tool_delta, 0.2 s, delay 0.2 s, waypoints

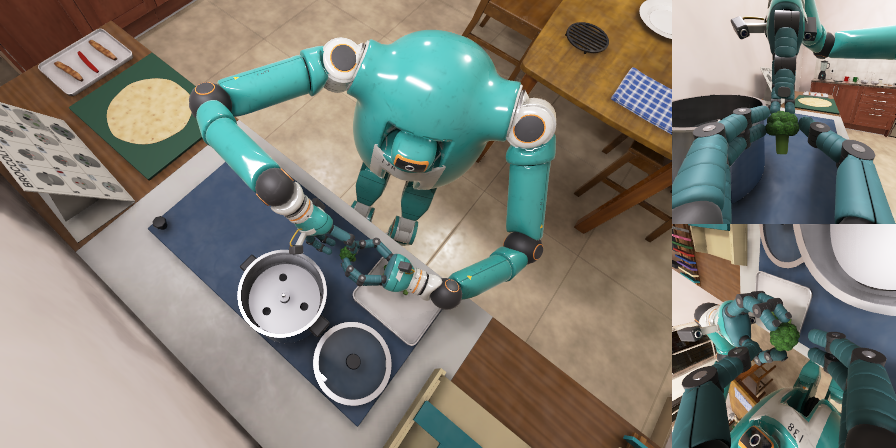R 43 797 286, 57 79 -22, -73 61 30, 54, tips 0 -36 146, 12 35 147, -12 35 147. L 72 820 276, -92 -4 38, 38 0 93, 33, tips 0 25 146, 12 -24 146, -12 -27 146. Base. Camera 1028, 4 92 40, 100 -4 0

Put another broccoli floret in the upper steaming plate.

R499500522499500500501t500500500i500500500m500500500 L500500499500500500485t500494498i500502500m500507498 B499500500
